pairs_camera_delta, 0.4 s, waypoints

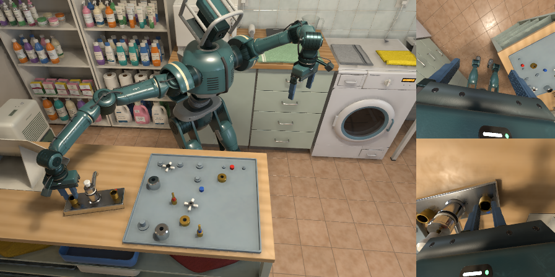R -536 224 1113, 2 73 68, -99 11 -9, 26. L 374 -194 1156, 2 74 68, -75 46 -48, 110. Base. Camera 1837, -2 -74 -68

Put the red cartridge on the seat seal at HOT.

R: position x=+0 y=-9 z=-8 rotation rx=-0.1 ry=+0.0 rz=-0.1 grip=+8 | base forward=+0 left=+0 turn_left=+0.0
